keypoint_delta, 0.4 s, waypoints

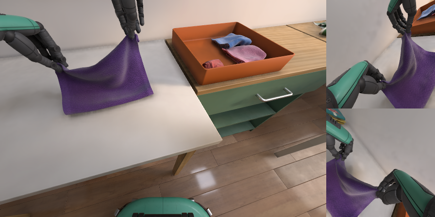R -87 123 338, -8 99 11, -64 -13 76, 0, tips 15 40 124, 16 57 125, 4 53 126, -13 48 122, -27 50 109. L -268 172 267, 4 98 20, -11 20 -97, 0, tips 15 -39 126, 22 -54 126, 3 -52 126, -12 -47 122, -28 -49 110. Base. Head 0 32. Camera 1087, 0 80 59, 100 0 0

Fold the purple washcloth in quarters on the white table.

R491522536499499500499499500t505534482i503480491m501489494 L490514530501499511501497511t505461480i497522490m502513493r500499500l500500500 B500500500
